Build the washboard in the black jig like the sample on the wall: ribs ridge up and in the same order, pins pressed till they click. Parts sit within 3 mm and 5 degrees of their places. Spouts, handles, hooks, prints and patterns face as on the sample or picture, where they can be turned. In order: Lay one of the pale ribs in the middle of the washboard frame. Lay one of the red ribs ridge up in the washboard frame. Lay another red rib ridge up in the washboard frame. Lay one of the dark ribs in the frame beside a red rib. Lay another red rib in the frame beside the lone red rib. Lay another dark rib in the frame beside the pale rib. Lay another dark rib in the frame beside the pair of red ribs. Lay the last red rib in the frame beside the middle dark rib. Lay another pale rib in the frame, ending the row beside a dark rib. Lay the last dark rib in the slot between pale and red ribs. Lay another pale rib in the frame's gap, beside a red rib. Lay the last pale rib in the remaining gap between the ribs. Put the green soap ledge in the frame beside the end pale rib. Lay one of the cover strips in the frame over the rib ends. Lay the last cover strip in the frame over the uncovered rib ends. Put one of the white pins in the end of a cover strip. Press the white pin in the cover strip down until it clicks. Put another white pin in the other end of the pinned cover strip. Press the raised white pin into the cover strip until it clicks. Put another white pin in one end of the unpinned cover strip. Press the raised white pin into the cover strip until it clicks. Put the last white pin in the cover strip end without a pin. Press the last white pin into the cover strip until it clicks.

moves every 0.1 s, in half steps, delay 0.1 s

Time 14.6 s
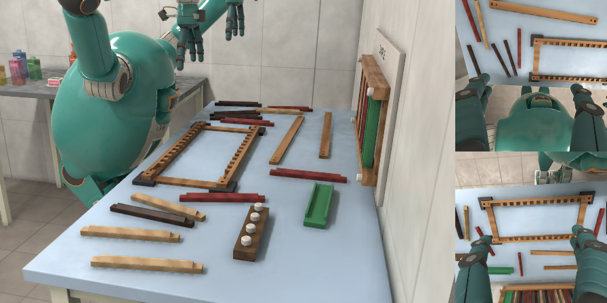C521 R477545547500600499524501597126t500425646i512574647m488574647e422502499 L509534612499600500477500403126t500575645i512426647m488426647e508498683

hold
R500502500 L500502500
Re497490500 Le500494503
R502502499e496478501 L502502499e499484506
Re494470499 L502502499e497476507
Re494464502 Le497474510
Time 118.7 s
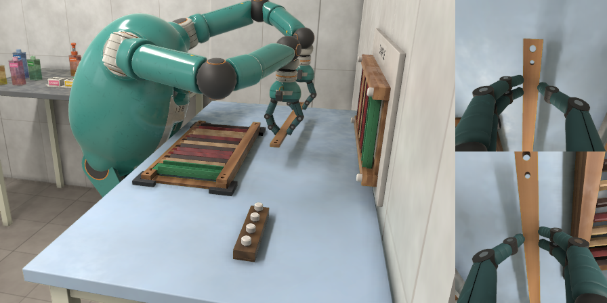C521 R545597557500600499405500531021t500481645i512519646m488519646e497548501 L568597629500600500595500469021t500519645i512481646m488481647e535517692

L500502500
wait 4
B499498500
B499495500
B498492500
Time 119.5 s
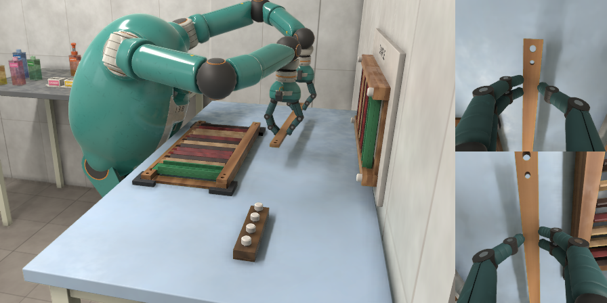C521 R545597556500600499405500531021t500481645i512519646m488519646e497548501 L568598628500600500595500469021t500519645i512481646m488481647e534517692

B498490500
B498488500
B497485500
B496483500
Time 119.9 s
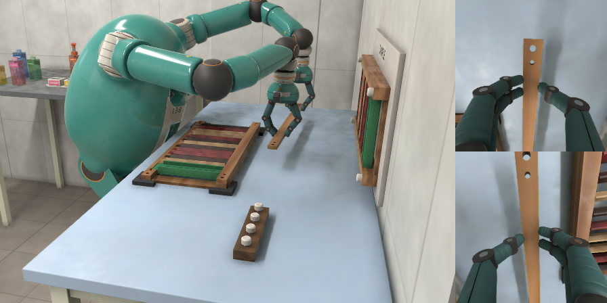C521 R543597552500600499405500531021t500481645i512519646m488519646e495548497 L566598624500600500595500469021t500519645i512481646m488481647e533517688

Lt500487496m500511496 B496481500
B496478500
B495476501
B495475501
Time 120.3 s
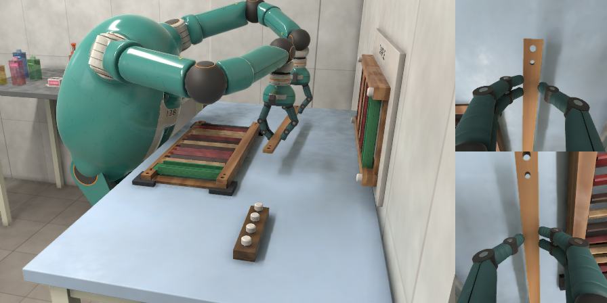C521 R539597544500600499405500531021t500481645i512519646m488519646e491548489 L562598616500600500595500469021t500519646i512481646m488481646e529517680

B495473500
B494471500
B493469500
B493467500
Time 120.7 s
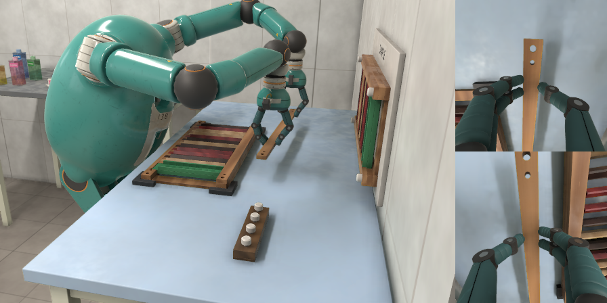C521 R533597532500600499405500531021t500481645i512519646m488519646e486548478 L557598605500600500595500469021t500519646i512481646m488481646e524517670

B493466500
B493465501
B493464501
B493463500
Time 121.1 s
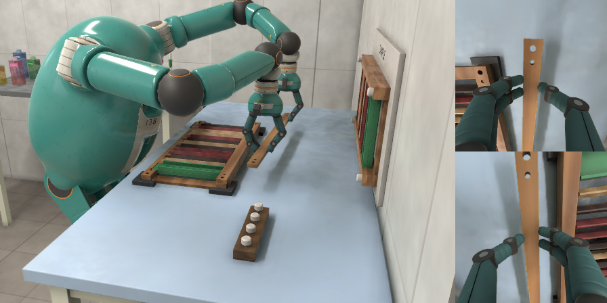C521 R527597519500600499405500531021t500481645i512519646m488519646e480548464 L550598591500600500595500469021t500519646i512481646m488481646e517517656

B492462500
B492462500
B492461501
B492461501
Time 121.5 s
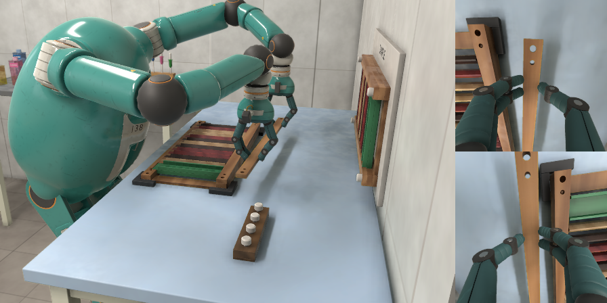C521 R519597503500600499405500531021t500481645i512519646m488519646e472548449 L542597575500600500595500469021t500519646i512481646m488481646e510517640

B492461500
B492461500
R500500500 B492460500
B492461501
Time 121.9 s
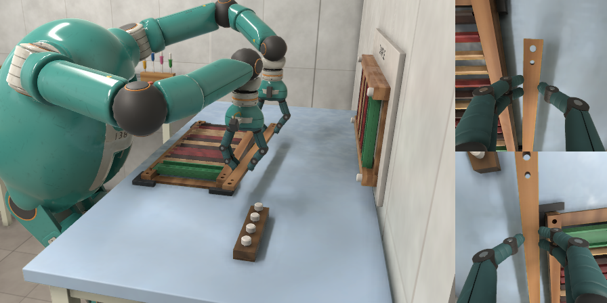C521 R512597487500600499405500531021t500481645i512519646m488519646e465548433 L535598559500600500595500469021t500519646i512481646m488481646e502517625

B492461501
B492462500
B493463500
B493464500
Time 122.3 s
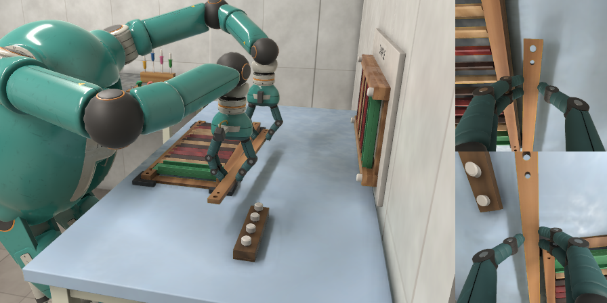C521 R504597471500600500405500531021t500481645i512519646m488519646e458548417 L527598543500600500595500469021t500519646i512481646m488481646e494517609

L501500502 B493465501
B493466501
B493468500
B494469500
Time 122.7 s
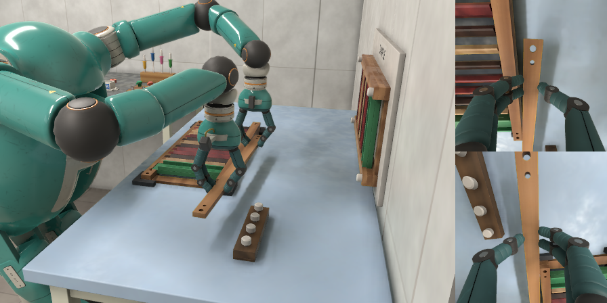C521 R498597457500600500405500531021t500481645i512519646m488519646e451548403 L521597530500600500595500469021t500519646i512481646m488481646e487517595

B494471500
B494473500
B495475500
B495476501
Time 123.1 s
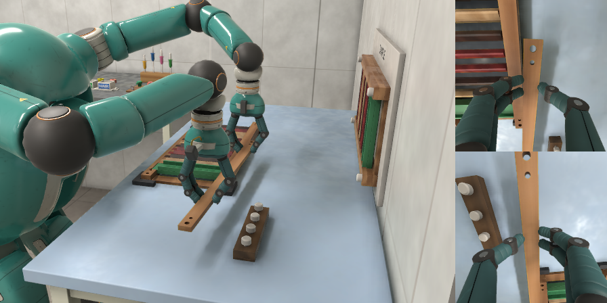C521 R493597446500600500405500531021t500481645i512519646m488519646e445548391 L515597518500600500595500469021t500519646i512481646m488481646e482517582

B496478500
B496481500
B496483500
B497485500
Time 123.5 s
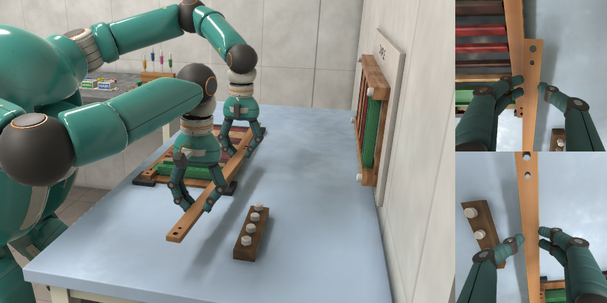C521 R489597437500600500405500531021t500481645i512519646m488519646e441548382 L511597509500600500595500470021t500519646i512481646m488481646e478517574

B498488500
B498490500
B498492500
B499495500
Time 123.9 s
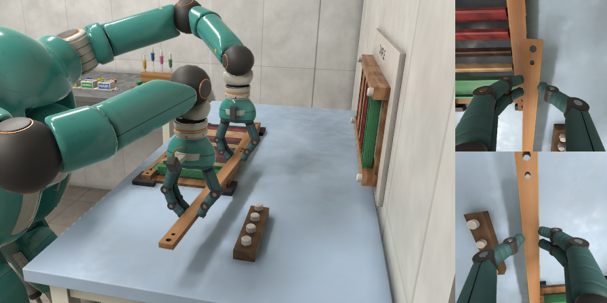C521 R486597432500600500405500531021t500481645i512519646m488519646e439548377 L509598505500600500595500470021t500519646i512481646m488481646e475517568

hold
hold
hold
hold
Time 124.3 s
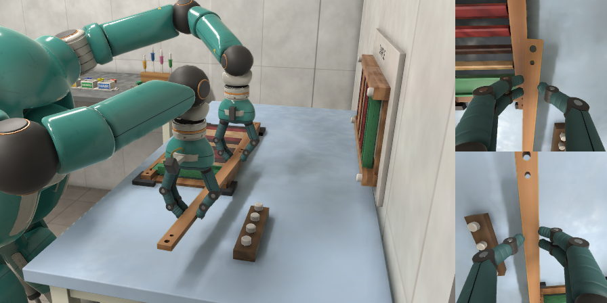C521 R486597432500600500405500531021t500481645i512519646m488519646e438548376 L509598504500600500595500470021t500519646i512481646m488481646e475517567

hold
R499498506 L497498507
R496498515 L496498515
R492498527 L492498527
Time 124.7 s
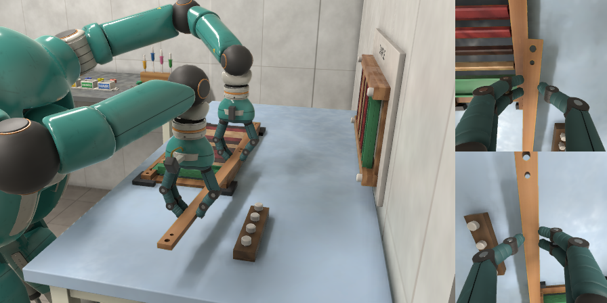C521 R486597432500600500405500531021t500481645i512519646m488519646e439548376 L508597505500600500595500470021t500519646i512481646m488481646e474517568

R489498540 L487498541
R484498558500498500500 L481498560500498500500
R480498575 L475500576
R477500589500498500500 L473500590501498502500
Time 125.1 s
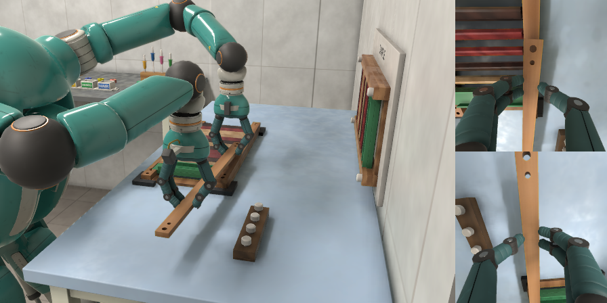C521 R483596443500600500405500530021t500481645i512519646m488519646e442549380 L505597515500600500596500470021t500519646i512481646m488481646e470516576

R476500595 L470500597501498502500
R475500596500498500500 L469500598500498500500
R473498597 L469500598500498500500
R473500597500498500500 L470500600501498502500
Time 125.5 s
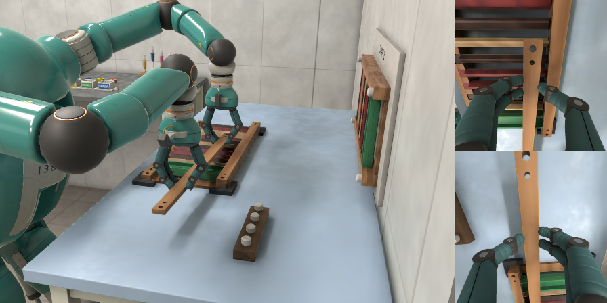C521 R478596464500600499404500528021t500481645i512519646m488519646e449549394 L499597537500600500596500472021t500519646i512481646m488481646e458517593

R475500596 L469500598501498502500
R475500596503498500500 L469500598501498502500
R475500596502498499500 L469500598500498500500
R475500596500498500500 L469500598500498500500
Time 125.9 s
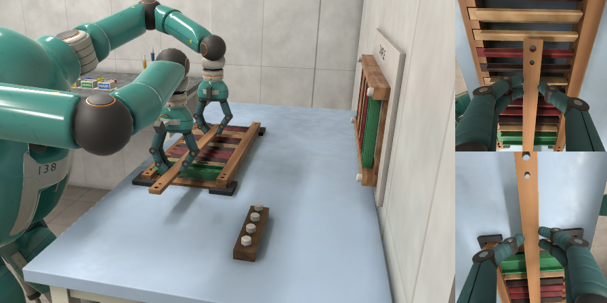C521 R473596486500600500404500527021t500481645i512519646m488519646e454549412 L492597559500600500596500473021t500519646i512481646m488481646e442518607

R476500598500498500500 L470500600501496502500
R476500598502498499500 L471500598
R475500596502498499500 L470500597e424508524
R476502588 L472502588500498500500e432512518
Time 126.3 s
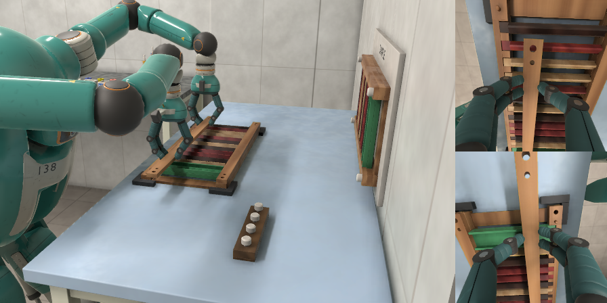C521 R467596507500600500403500525021t500481645i512519646m488519646e455548432 L485597581499600500597501475021t500519646i512481646m488481646e424519614

R479504578500498500500 L475506579e443510513
R483508563 L481510563
R488510545 L488510545
R495514523 L492514523503498500500
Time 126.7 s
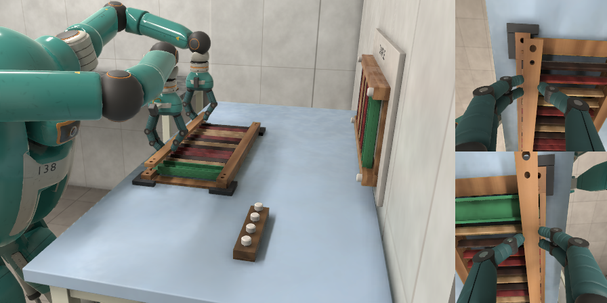C521 R463598523500600499403500524021t500481645i512519646m488519646e452546449 L480598597499600500597501476021t500519646i512481646m488481646e412521617

R499514508502500499500 L499512508
R500510503 L501508502500500500500
R500504500 L500506500
R500502500
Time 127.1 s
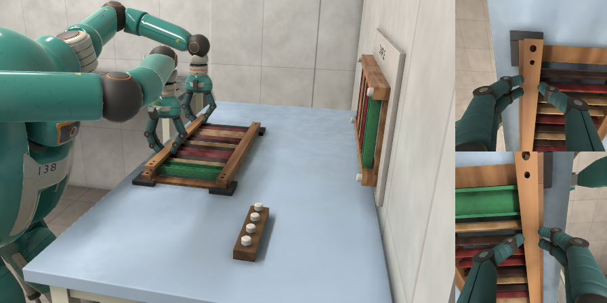C521 R463600525500600500403500524021t500481645i512519646m488519646e451548452 L480601599499600501597501476021t500519646i512481646m488481646e411521618

hold
hold
Lm500512495
R497500500
R491500501 L497502500
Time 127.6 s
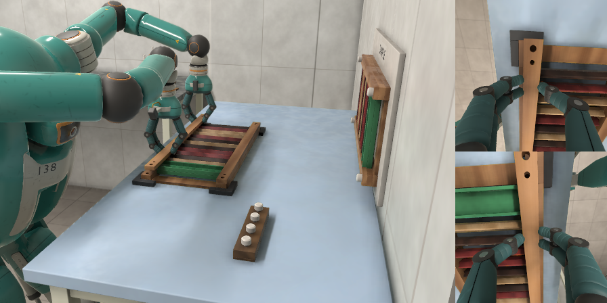C521 R463601525500600500403500524021t500481645i512519646m488519646e451548452 L480601599499600501597501476021t500519646i512481646m488481646e411521618

R482502503 L494504499
R485504503 L496506501500500503500
R496506501 L498506501
R500508500 L500508500
